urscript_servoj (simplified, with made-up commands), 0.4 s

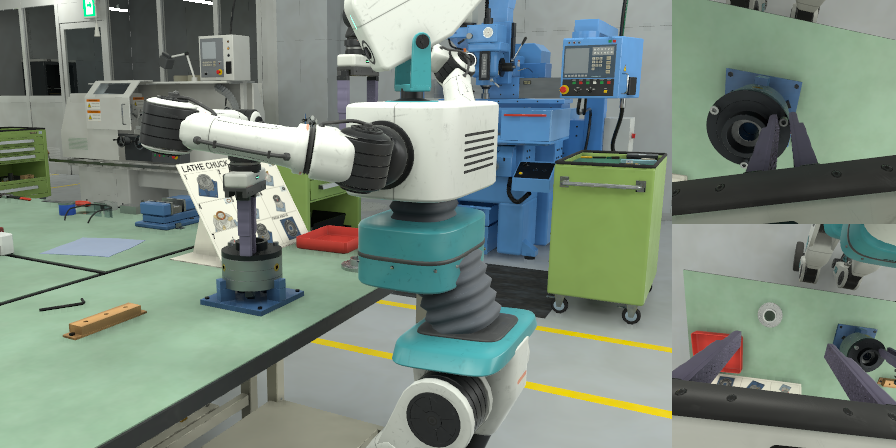R joints 144 55 -101 107 -49 112 -122, 325 -260 1172, 0 0 -100, 0 100 0, 128. L joints 102 33 -96 112 -80 87 -82, 393 101 931, 0 0 -100, -33 94 0, 17. Torso joints 324. Base. Camera -457 1191 1256, 49 -85 -20, -86 -50 0
right: servoj([2.5171, 0.9530, -1.7567, 1.8689, -0.8540, 1.9600, -2.1308])
right: rq_move(0)
left: servoj([1.7793, 0.5715, -1.6705, 1.9631, -1.4044, 1.5150, -1.4294])
left: rq_move(222)
set_torso([0.324])
set_base([0.000, 0.000, 0.0000])

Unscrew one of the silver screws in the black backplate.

right: servoj([2.5176, 0.9517, -1.7562, 1.8661, -0.8531, 1.9617, -2.1313])
left: servoj([1.7653, 0.5707, -1.6536, 1.9602, -1.4116, 1.5270, -1.9574])
left: rq_move(255)
set_torso([0.323])
set_base([0.000, 0.000, 0.0003])
